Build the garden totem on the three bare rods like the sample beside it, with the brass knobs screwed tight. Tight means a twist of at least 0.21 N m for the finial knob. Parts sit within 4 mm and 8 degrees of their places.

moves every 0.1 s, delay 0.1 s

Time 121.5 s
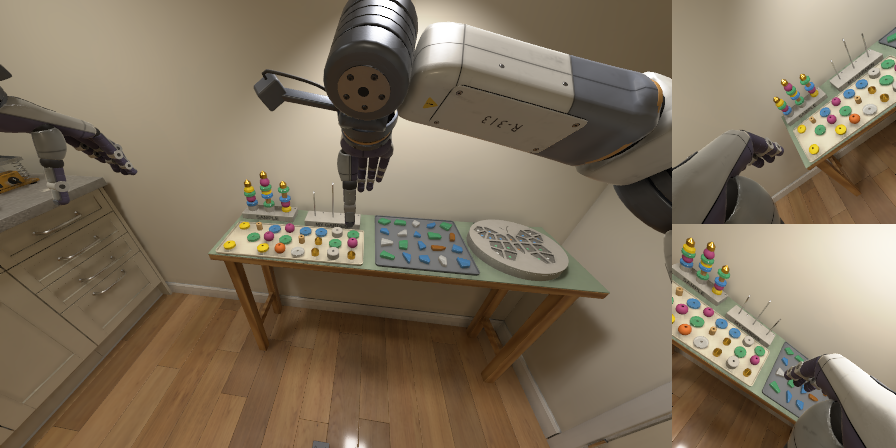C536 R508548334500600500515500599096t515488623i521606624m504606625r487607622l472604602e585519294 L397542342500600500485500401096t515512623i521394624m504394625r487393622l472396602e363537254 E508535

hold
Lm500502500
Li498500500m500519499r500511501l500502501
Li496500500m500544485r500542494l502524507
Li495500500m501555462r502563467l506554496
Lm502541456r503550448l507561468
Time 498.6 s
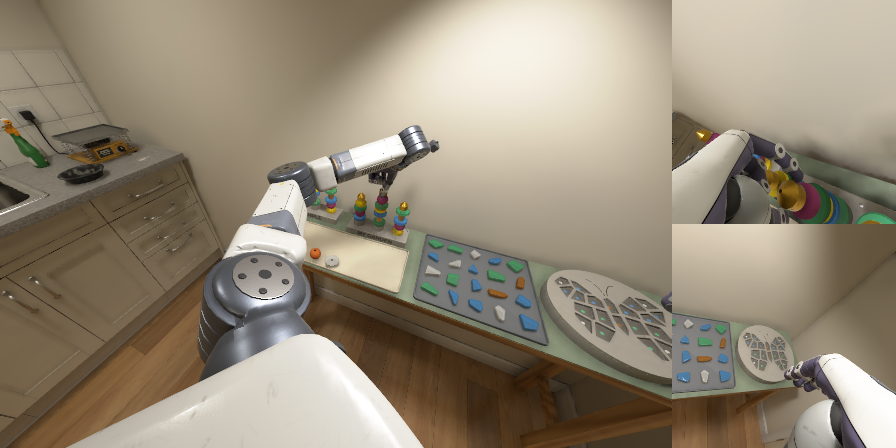C540 R592546283500600500589500545096t515488623i521606624m504606625r487607622l472604602e604517197 L543602416500600500543500410008t498470624i532439625m507455569r490458562l478460556e477567365 E563540

Lt517507500i484493500
Lt514503500i488498500
Lt508496499i494505499
Lt503487498i500513498
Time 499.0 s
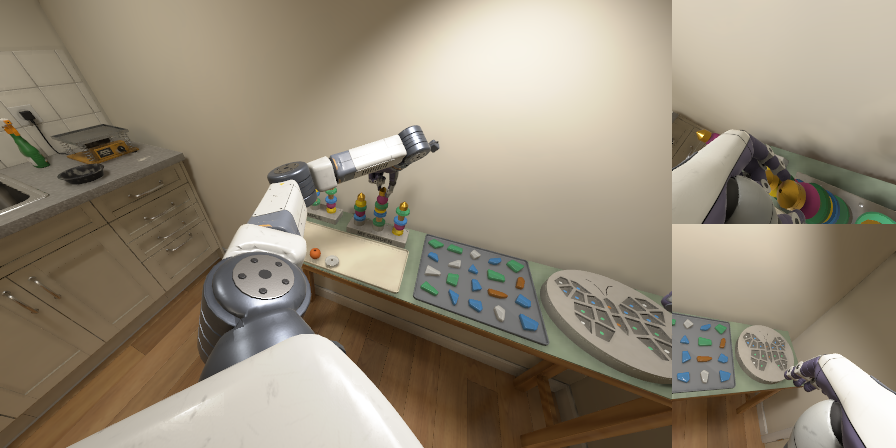C540 R592546283500600500589500545096t515488623i521606624m504606625r487607622l472604602e603517198 L543602416500600500543500410019t516477624i516432626m507455569r490458562l478460556e476567365 E563540

Lt501483496i502517496
Lt497485496i502516496
Li503516495
Lt496485496i504516495
Lt496484496
Lt496483496i504517495
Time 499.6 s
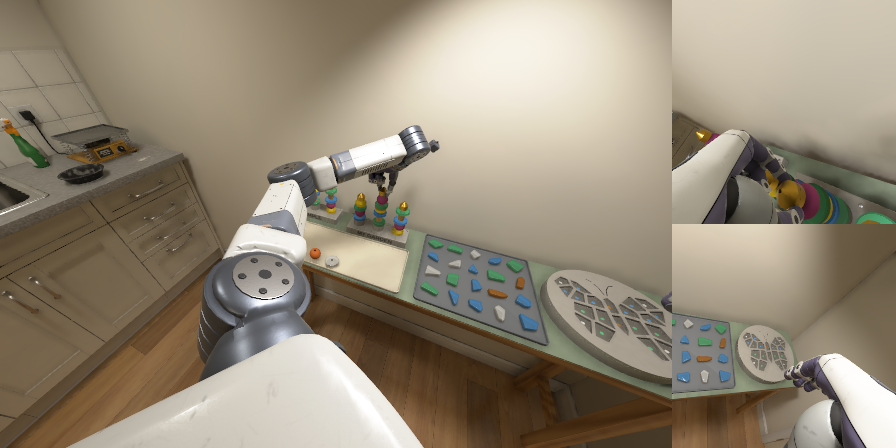C540 R592546283500600500589500545096t515488623i521606624m504606625r487607622l472604602e603517197 L543602416500600500543500410013t515474624i517435626m507455569r490458562l478460556e476567365 E563540

Lt496482497i504517495
Lt497481497i503518495
Lt499480497i501518495
Li498518495
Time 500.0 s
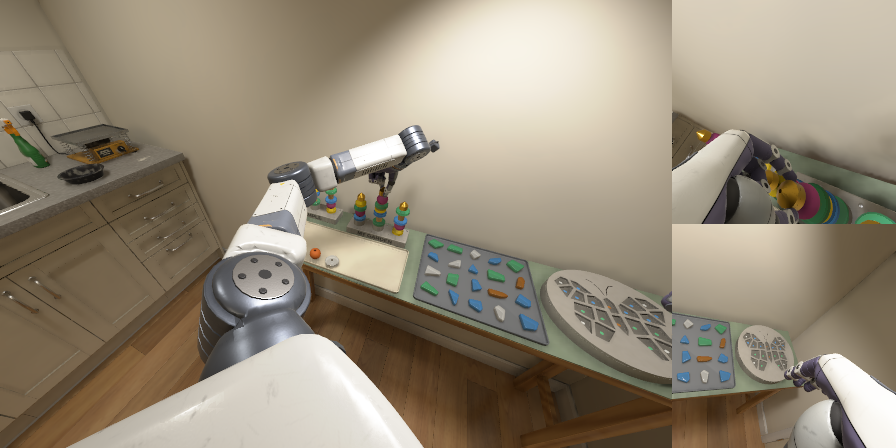C540 R592546283500600500589500545096t515488623i521606624m504606625r487607622l472604602e603517198 L543602416500600500543500410010t508472625i525437626m507455569r490458562l478460556e477567365 E563540

Lt503487498i498513496
Lt498494499i500506498
Lt493499499i504500499
Lt493501499i503498500
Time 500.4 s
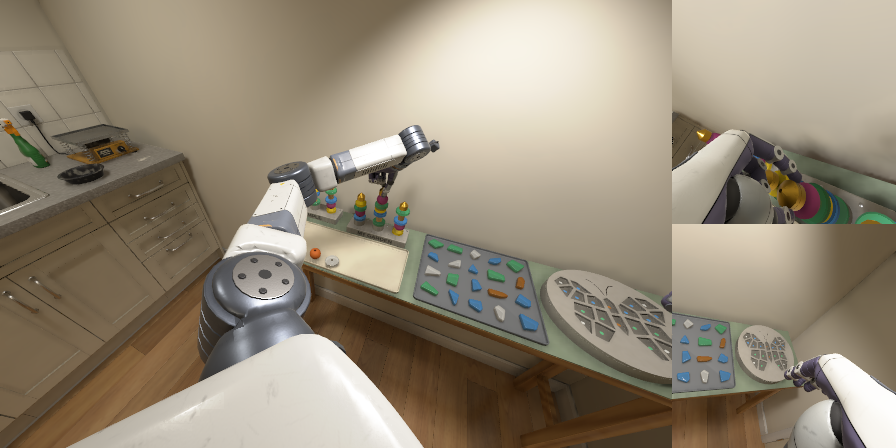C540 R592546283500600500589500545096t515488623i521606624m504606625r487607622l472604602e603517198 L543602416500600500543500410007t504470625i530440626m507455569r490458562l478460556e477567365 E563540

Lt500505499i498495500
Lt509508500i491492500
Lt515508500i486493500
Lt501500500i499500500
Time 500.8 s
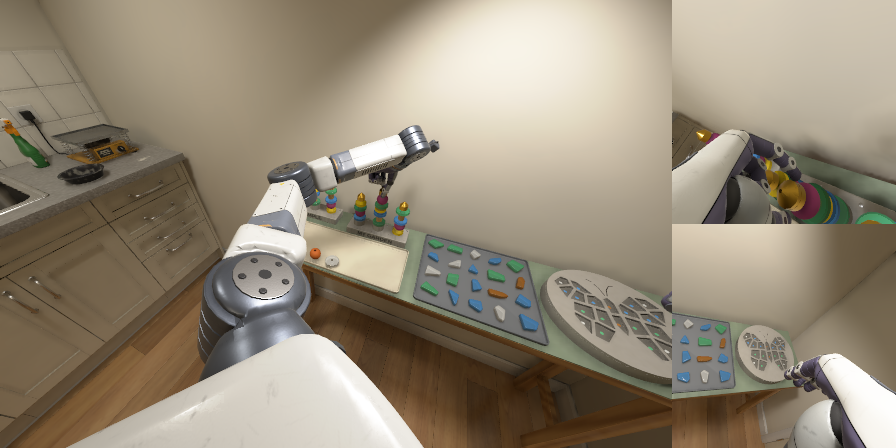C540 R592546283500600500589500545096t515488623i521606624m504606625r487607622l472604602e603517198 L543602416500600500543500410013t502473624i528436626m507455569r490458562l478460556e476567365 E563540

Lt499499500i500499500m500500501
Lt505500500i494497500m500501505r500502504l500500502
Lt509502500
hold
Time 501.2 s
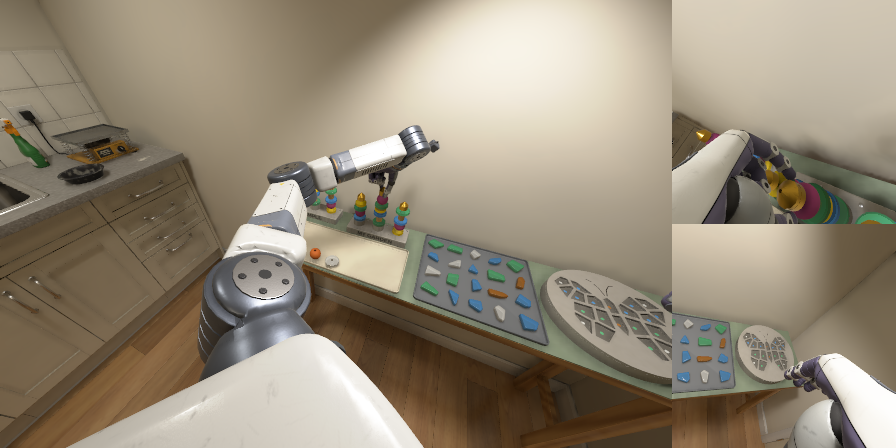C540 R592546283500600500589500545096t515488623i521606624m504606625r487607622l472604602e603517198 L543602416500600500543500410017t508475624i522432626m507456571r490458562l478460556e476567365 E563540

L501500498i497499499l500500501
L501501497r500500501
hold
L501500499l501501501
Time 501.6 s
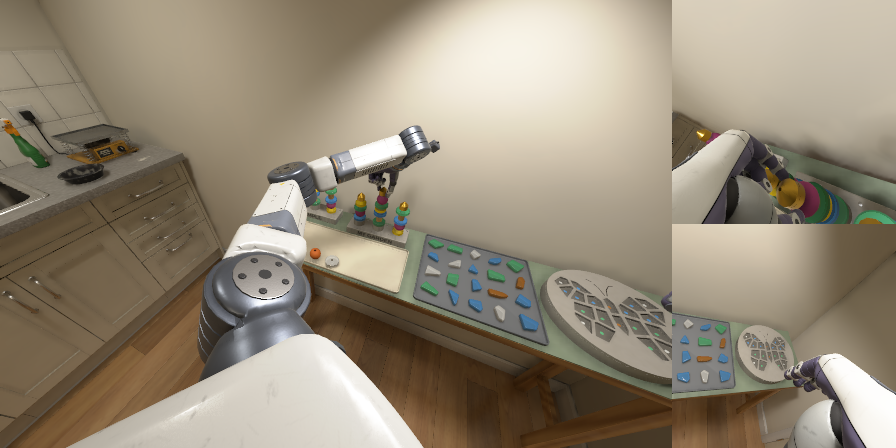C540 R592546283500600500589500545096t515488623i521606624m504606625r487607622l472604602e603517198 L543602416500600500543500410019t515477624i515429625m507456574r490460566l478460558e476567365 E563540

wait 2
Lt500499500l500501501
Lt500495500i500504500
hold
Lt500496500i500501500
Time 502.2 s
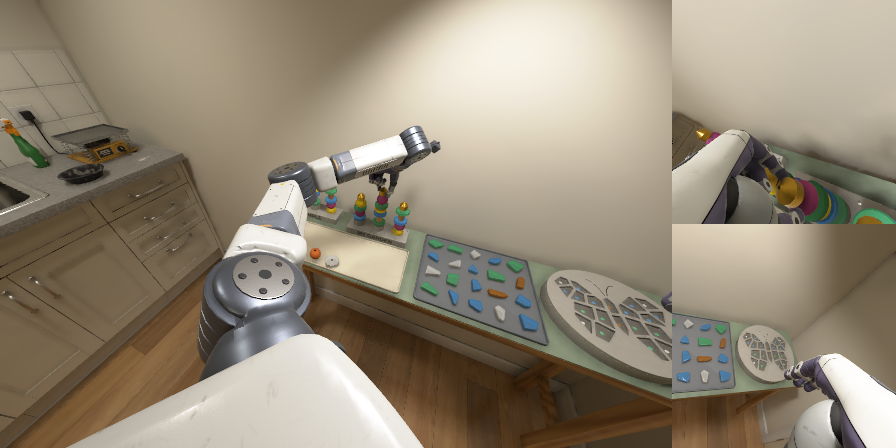C540 R592546283500600500589500545096t515488623i521606624m504606625r487607622l472604602e603517198 L543602415500600500543500410016t515474624i515430625m507456574r490460566l478461560e477567365 E563540

Lt500496500i500498500
hold
Lt500501500i500501500
Lt502483494i503519495m500500498r500500498l501499499
Lt504467485i506535486m500500497r500500497l501500497
Lt506458478i508543478m500500497l501500497
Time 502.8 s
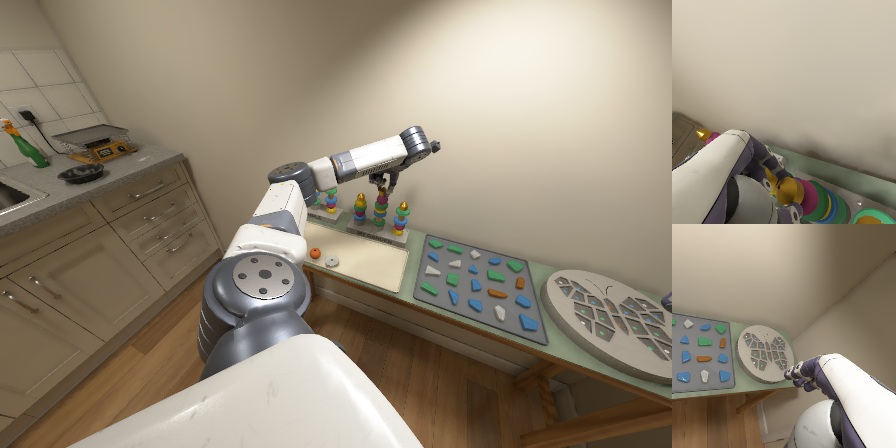C540 R592546283500600500589500545096t515488623i521606624m504606625r487607622l472604602e604517197 L543602415500600500543500410011t515470624i515432625m507456573r490460565l479461559e477567365 E563540

Lt505459478i508541479m500500497r500500497l501500497
L499499500500504500500t505459478i508541478m500500497r500500497l501500497
L499499500500510500500i508542478m500500497r500500497
L499499500500515500500m500500497r500500497l500500498
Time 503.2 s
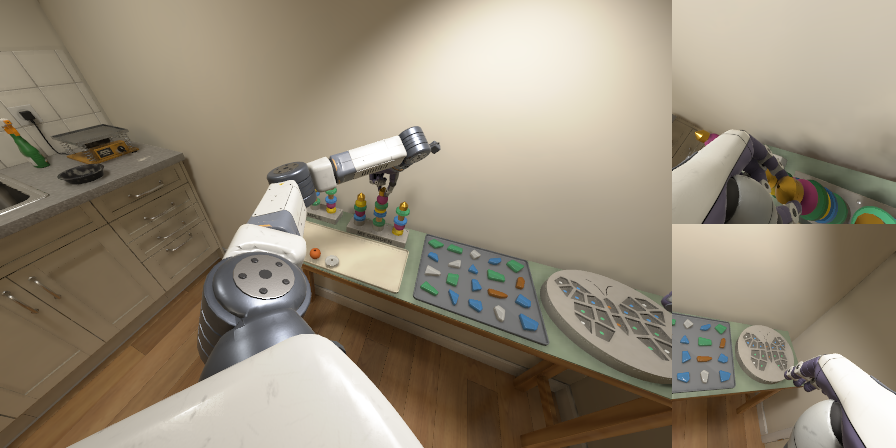C540 R592546283500600500589500545096t515488623i521606624m504606625r487607622l472604602e603517198 L543602415500600499540500408009t516468623i515432625m507456569r490460561l480461555e476567365 E563540

L499499501500516500500
L499499501500516500500m500500497r500499497l500499498
L499499501500516500500
L500499501500514500500m500500497
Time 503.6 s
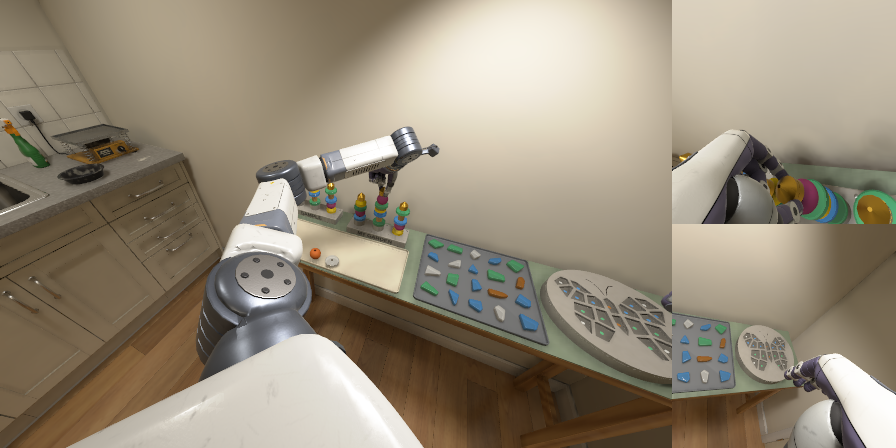C540 R592546283500600500589500545096t515488623i521606624m504606625r487607622l472604602e603517198 L543602415499600499519499402009t517468623i515432625m507456566r491460558l479460553e470566365 E563540

L500499500500510500500t502460478m500499498r499499499l500499499
L500499501501507499500
L500499501501506499500
L500499500500506500500r500499499l500499499
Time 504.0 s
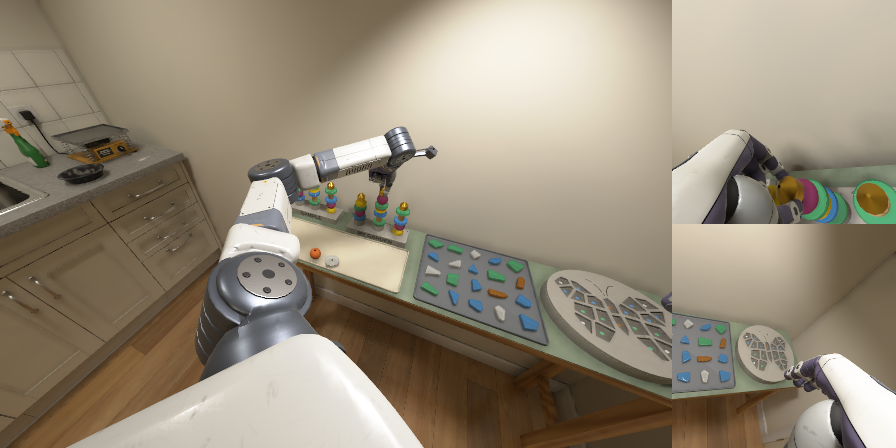C540 R592546283500600500589500545096t515488623i521606624m504606625r487607622l472604602e604517197 L543602415500600500506500400010t518468623i515432625m507455563r490459557l479459552e466565364 E563540

L500499501500506500500
L500499501500509500500
L500499501500512500500
L500499501500515500500
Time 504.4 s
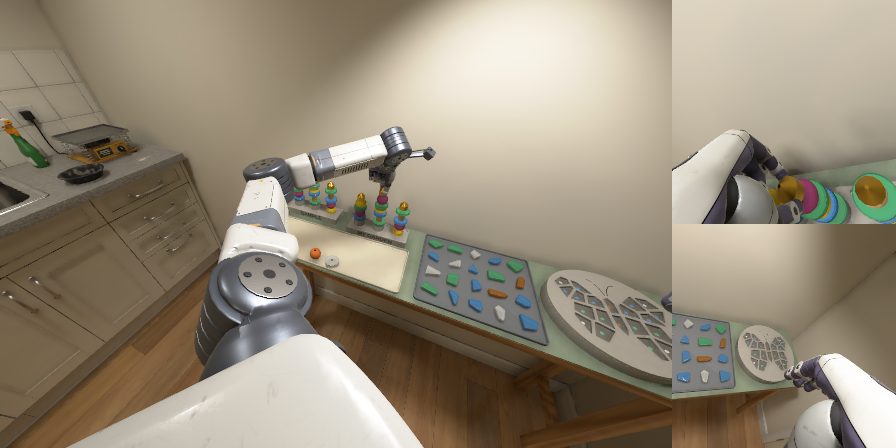C540 R592546283500600500589500545096t515488623i521606624m504606625r487607622l472604602e604517198 L543602415499600500496499400009t518468623i515432625m507455563r490458556l478458551e464564364 E563540

L500499501500517499500
L499499500500517499500t500460479r500499499
L500499500501517500500
L500499500501514500500
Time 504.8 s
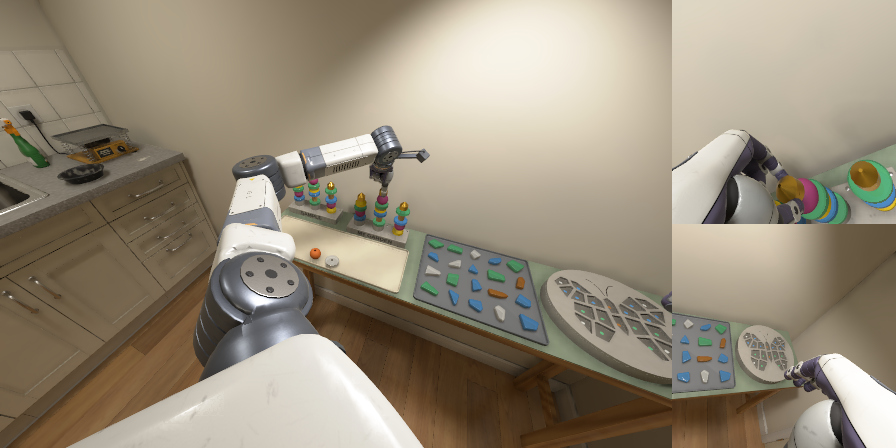C540 R592546283500600500589500545096t515488623i521606624m504606625r487607622l472604602e604517197 L543602415500600499474499403010t519468623i515432625m507455563r490458556l478458551e459563363 E563540

L501499500500510500500
L501499500500507500500
L501499500500507499500
L501499500500507499500
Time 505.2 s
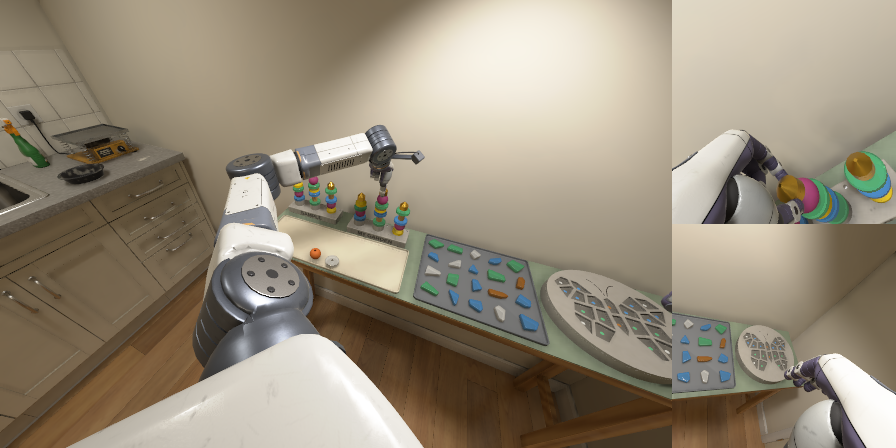C540 R592546283500600500589500545096t515488623i521606624m504606625r487607622l472604602e604517197 L542602415499600500462500407009t519468623i515432625m507455563r490457556l478458551e456561362 E563540

L501499500500506500500
L501499500500506500500t498461479i508543477
L501499500500506500500
L501499500500506500500
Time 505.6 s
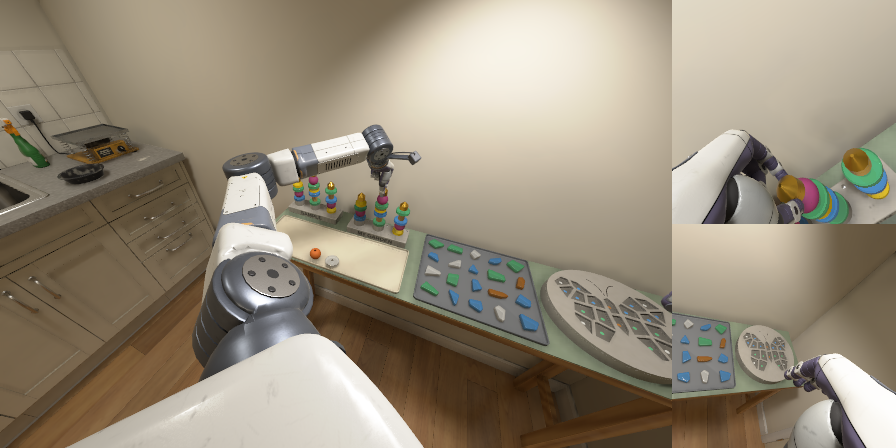C540 R592546283500600500589500545096t515488623i521606624m504606625r487607622l472604602e604517197 L542602416499600500455500411009t519468623i515432625m507455563r490457556l478458551e455561362 E563540

L501499500500506500500
L501499500500506500500
L501499500500506499500
L501499500500509499500
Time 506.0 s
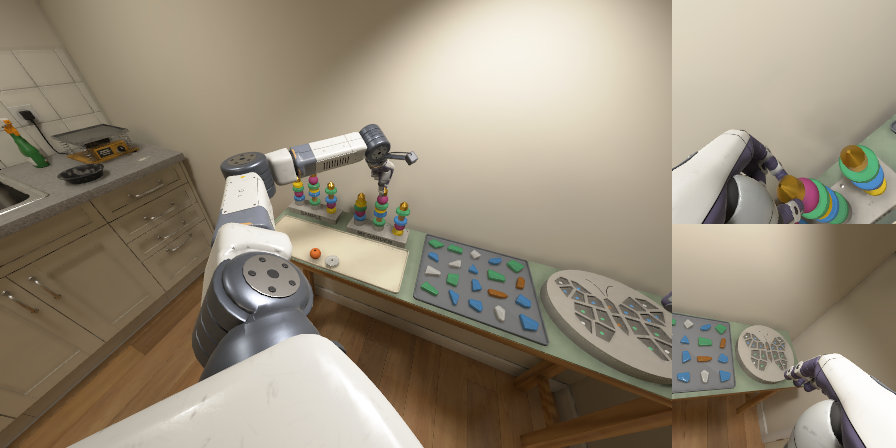C540 R592546283500600500589500545096t515488623i521606624m504606625r487607622l472604602e604517197 L542602416499600500449500414009t519468623i515432625m507455563r490457556l478458551e454560362 E563540

L501499500500513500500t497461479
L501499500500512500500
hold
L501499499500503500500
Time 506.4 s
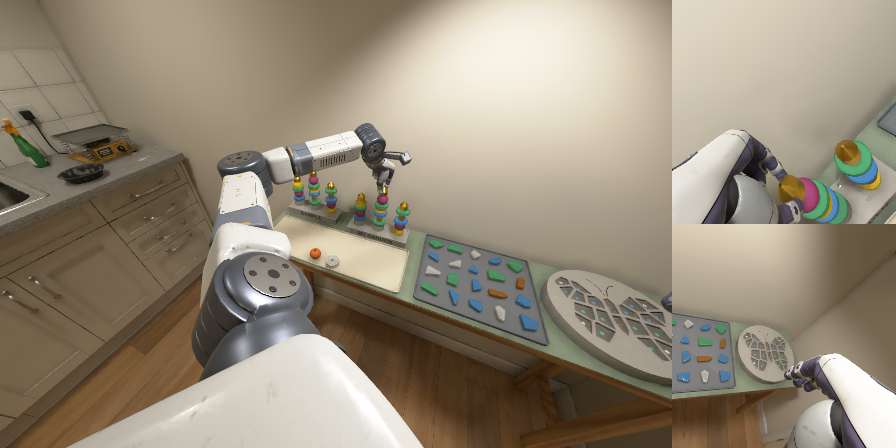C540 R592546283500600500589500545096t515488623i521606624m504606625r487607622l472604602e604517197 L542602416499600500438500422009t519468623i515432625m507455563r490457556l478458551e452560361 E563540

hold
Lt496461479i508544476
Lt498471487i506533486
Lt498491498i502510498
Lt500501500i500499500
Lt500503500i500496500
